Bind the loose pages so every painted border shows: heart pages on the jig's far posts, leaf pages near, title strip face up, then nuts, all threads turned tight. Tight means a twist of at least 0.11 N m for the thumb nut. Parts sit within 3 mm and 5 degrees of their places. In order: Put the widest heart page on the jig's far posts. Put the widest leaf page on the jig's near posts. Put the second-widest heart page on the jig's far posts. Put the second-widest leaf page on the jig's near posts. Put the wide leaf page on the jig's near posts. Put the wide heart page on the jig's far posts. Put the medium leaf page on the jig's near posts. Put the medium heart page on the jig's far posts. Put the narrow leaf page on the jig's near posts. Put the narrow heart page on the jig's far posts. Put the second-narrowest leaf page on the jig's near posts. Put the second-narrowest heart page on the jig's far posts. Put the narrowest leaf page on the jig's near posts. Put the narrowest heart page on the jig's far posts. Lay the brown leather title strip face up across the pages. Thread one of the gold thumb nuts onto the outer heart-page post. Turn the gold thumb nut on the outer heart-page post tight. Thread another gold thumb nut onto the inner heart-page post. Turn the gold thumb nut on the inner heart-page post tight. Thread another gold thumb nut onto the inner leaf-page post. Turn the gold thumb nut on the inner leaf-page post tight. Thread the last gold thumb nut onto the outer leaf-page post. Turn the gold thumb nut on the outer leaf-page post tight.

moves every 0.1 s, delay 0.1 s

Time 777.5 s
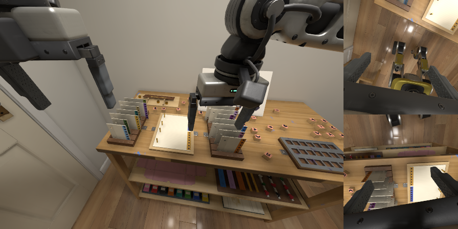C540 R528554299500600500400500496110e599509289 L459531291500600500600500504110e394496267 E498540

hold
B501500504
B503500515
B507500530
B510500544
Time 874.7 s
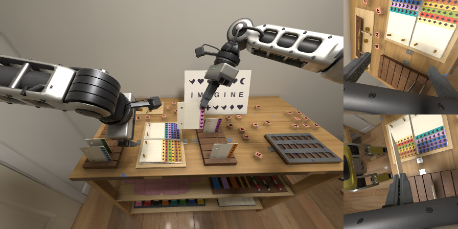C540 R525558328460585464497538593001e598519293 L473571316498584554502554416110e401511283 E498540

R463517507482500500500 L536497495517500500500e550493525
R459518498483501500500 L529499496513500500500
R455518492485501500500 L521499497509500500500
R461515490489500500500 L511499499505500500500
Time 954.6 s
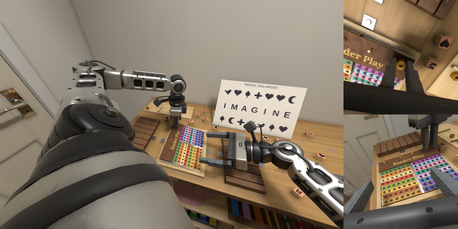C538 R531588314414534539541500591110e588565222 L506600354500600500507500600018e437534340 E557538

L500500501500535500500
L500500501500550500500
L500500501500555500500
L500500501500555500500
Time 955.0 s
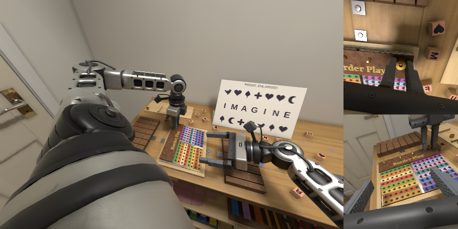C538 R531588314414534539541500591110e588565222 L506600354500600500550500587018e437534340 E557538

L500500502500555500500
L500500502500556500500
L501500502500556499500
L501500502500555499500
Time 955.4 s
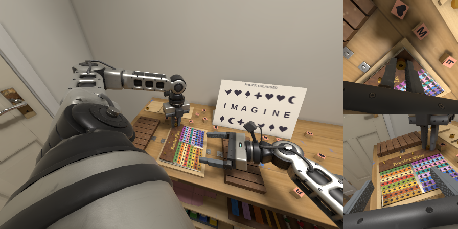C538 R531588314414534539541500591110e589565222 L506600354500600499598501522018e437534340 E557538

L501500502501555499500
L501500502501556499500
L501500501501556500500
L501500500500555500500
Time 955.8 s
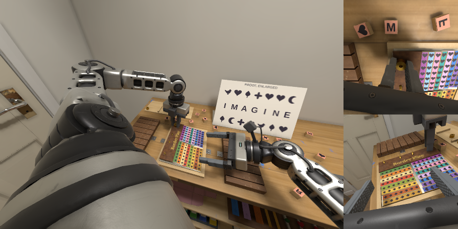C538 R531588314414534539541500591110e589565222 L506600354500600500581500442018e436534340 E557538

L500500500500555500500
L500500500500555500500
L500500500500555500500
L500500501500555500500
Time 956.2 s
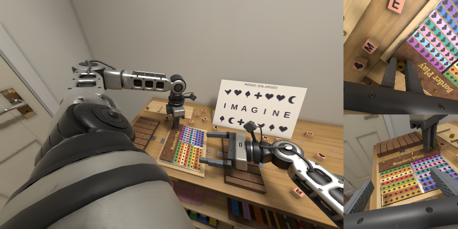C538 R531588314414534539541500591110e588565222 L506600354500600500511500401017e437534340 E557538

L500500501500555500500
L500500501500555500500
L500500501500555500500
L500500502500555500500
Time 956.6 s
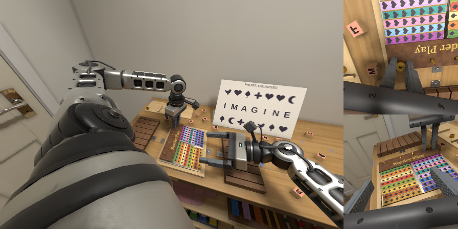C538 R531588314414534539541500591110e589565222 L506600354500600500434500425017e437534340 E557538

L500500502500555500500
L500500502501554499500
L501500502501554499500
L501500502500555499500
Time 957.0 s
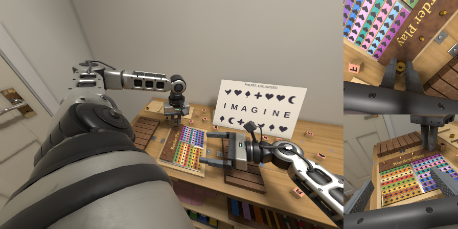C538 R531588314414534539541500591110e589565222 L506600354500600499400500499017e437534340 E557538

L501500502500555499500
L502500502501555499500
L502500502501555499500
L502500502500543499500
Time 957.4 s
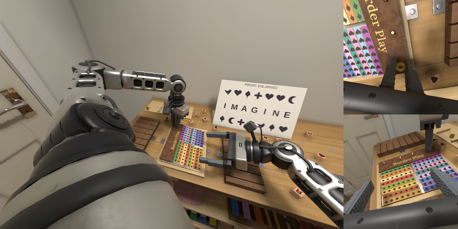C538 R531588314414534539541500591110e589565222 L506600354499600499432500573017e437534340 E557538

L502500502500520499500
L502500501501505499500
hold
hold
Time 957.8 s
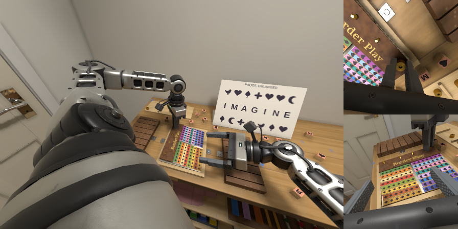C538 R531588314414534539541500591110e589565222 L506601354499600500465500594017e437534340 E557538

L502500501500499500510
L502500501500499500509
hold
hold
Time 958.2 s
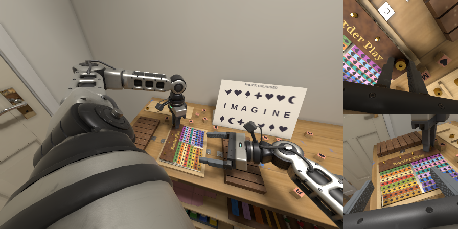C538 R531588314414534539541500591110e588565222 L506600354499600500465500594026e437534340 E557538

L500500500500488499500
L500500500500466500500
L500500500500450500500
L500500500500445500500
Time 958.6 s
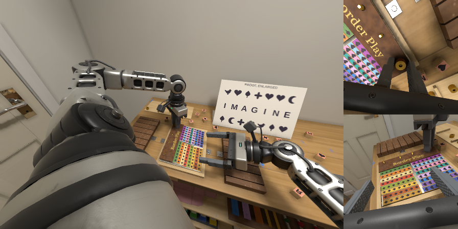C538 R531588314414534539541500591110e588565222 L506600354500600500444500583026e437534340 E557538

L500500500500445500500
L500500500500445500500
L500500500500445500500
L500500500500445500500
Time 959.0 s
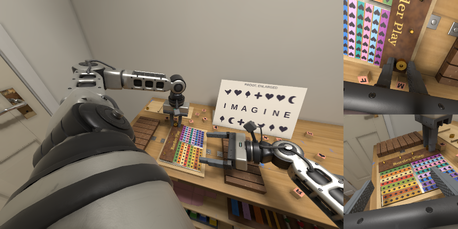C538 R531588314414534539541500591110e588565222 L506600354500600500401500514026e436534340 E557538

L500500500500445501500
L500500500500445501500
L500500500500445500500
L500500500500445500500
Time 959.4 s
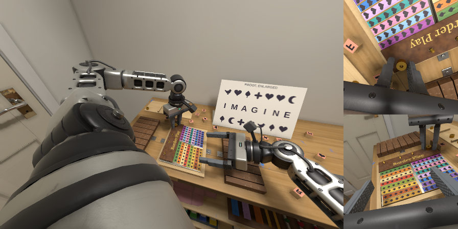C538 R531588314414534539541500591110e588565222 L506600354500600500424500436026e437534340 E557538

L500500500500445500500
L500500500500445500500
L500500500500446500500
L500500500500446500500
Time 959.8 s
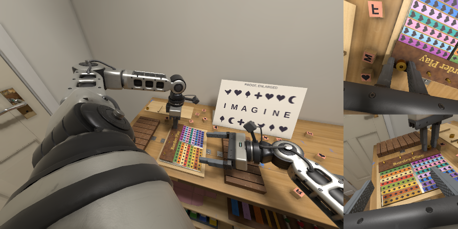C538 R531588314414534539541500591110e588565222 L506600354500600500497500400026e437534340 E557538

L500500500500445500500
L500500500500445500500
L500500500500445500500
L500500500500445500500
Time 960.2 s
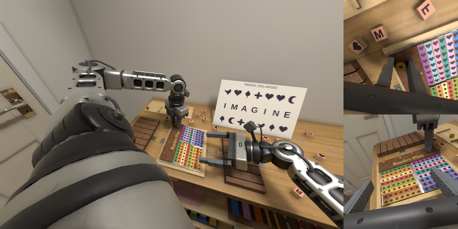C538 R531588314414534539541500591110e588565222 L506600354500600500571500430026e437534340 E557538

L500500500500445500500
L500500500500445500500
L500500500500445500500
L500500500500445500500
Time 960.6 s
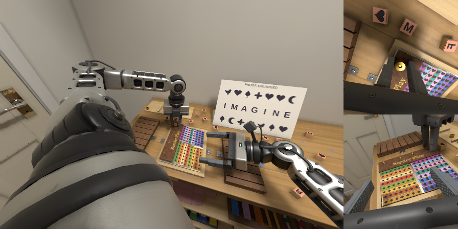C538 R531588314414534539541500591110e588565222 L506600354500600500600500506026e437534340 E557538

L500500500500445500500
L500500500500445500500
L500500500500445500500
L500500500500445500500
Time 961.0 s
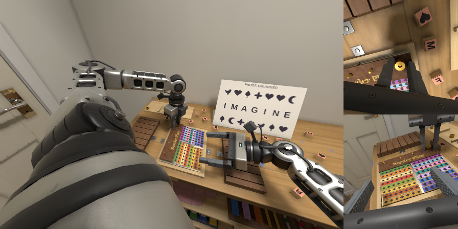C538 R531588314414534539541500591110e588565222 L506600354500600500562500578026e437534340 E557538

L501500500500458500500
L501500500500480500500
L500500500
hold
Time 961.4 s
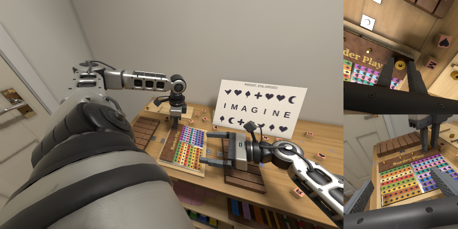C538 R531588314414534539541500591110e588565222 L507600354500600500508500600026e437534340 E557538

hold
L500500500500500500486
hold
hold
L500500501
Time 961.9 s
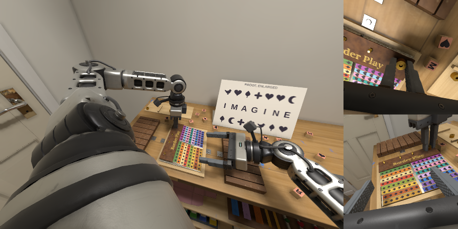C538 R531588314414534539541500591110e588565222 L506600354500600499507501600018e437534340 E557538

L500500501501513500500
L500500501500535500500
L500500501500550500500
L500500501500554500500
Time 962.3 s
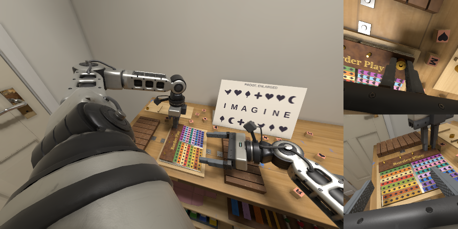C538 R531588314414534539541500591110e588565222 L506600354500600500531500595018e437534340 E557538

L500500501500555499500
L500500502500556499500
L500500502501556500500
L501500502501555500500
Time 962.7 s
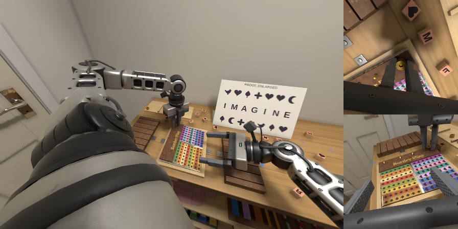C538 R531588314414534539541500591110e589565222 L506600354500600499591500541018e437534340 E557538

L501500502500555500500
L501500502500555499500
L501500502500555499500
L501500500501555500500
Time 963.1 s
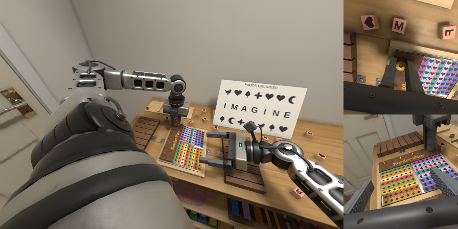C538 R531588314414534539541500591110e589565222 L506601354500600499595500470018e437534340 E557538

L500500500501555500500
L500500500500555500500
L500500500500555500500
L500500500500555500500
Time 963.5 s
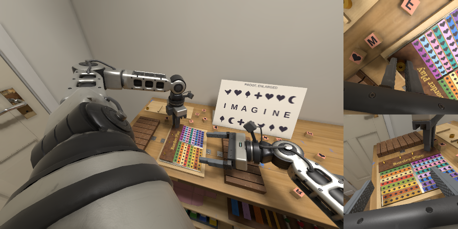C538 R531588314414534539541500591110e588565222 L506601354500600500532500405017e437534340 E557538

L500500501500555500500
L500500501500555500500
L500500501500555500500
L500500501500555500500
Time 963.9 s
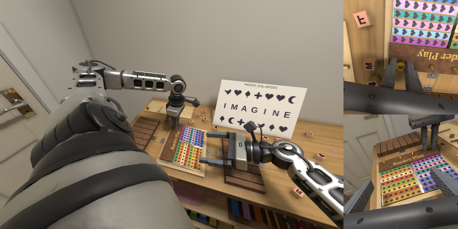C538 R531588314414534539541500591110e588565222 L506601354500600500451500413017e437534340 E557538

L500500502500555500500
L500500502500555500500
L501500502501555500500
L501500502501555499500
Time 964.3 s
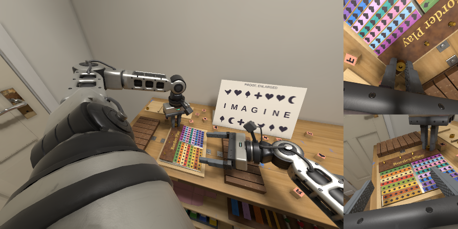C538 R531588314414534539541500591110e589565222 L506601354500600499402499478017e437534340 E557538

L501500502500555499500
L501500502500555499500
L502500502500555499500
L502500502501555499500
